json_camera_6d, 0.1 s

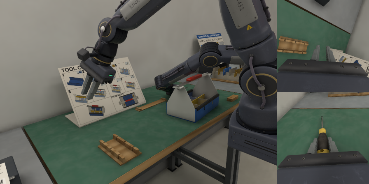R 255 -2 1243, 57 23 79, 78 14 -61, 33. L -171 5 639, -43 83 36, -73 -56 40, 19. Base. Camera 1253, -6 -95 -30
{"right": {"position": [0.255, -0.002, 1.243], "rotation": [0.249, -0.963, 0.099, 0.783, 0.140, -0.607], "gripper": 0.033}, "left": {"position": [-0.171, 0.005, 0.639], "rotation": [-0.530, 0.095, -0.843, -0.730, -0.557, 0.396], "gripper": 0.019}, "base": [0.000, 0.000, 0.000]}

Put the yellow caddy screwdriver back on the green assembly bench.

{"right": {"position": [0.255, 0.000, 1.244], "rotation": [0.253, -0.962, 0.101, 0.783, 0.142, -0.606], "gripper": 0.054}, "left": {"position": [-0.171, 0.005, 0.639], "rotation": [-0.530, 0.095, -0.843, -0.730, -0.557, 0.396], "gripper": 0.019}, "base": [0.000, 0.000, 0.000]}
